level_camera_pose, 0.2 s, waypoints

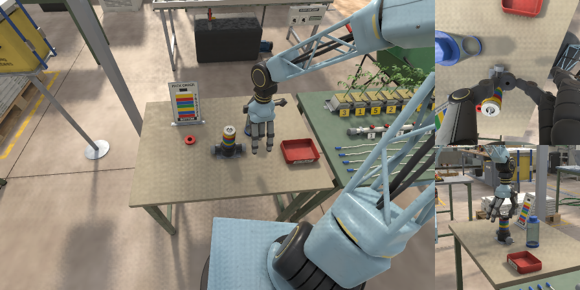R 158 636 524, 0 100 0, 19 0 -98, 30, tips 0 -28 176, 30 95 176, 0 26 178, -30 94 177. Camera 828, 0 82 58, 100 0 0
R540659381500600500519500402030t500500500i500500500m500500500r500500500

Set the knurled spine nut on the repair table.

R548670379500600500509500400016t500513496m500480493
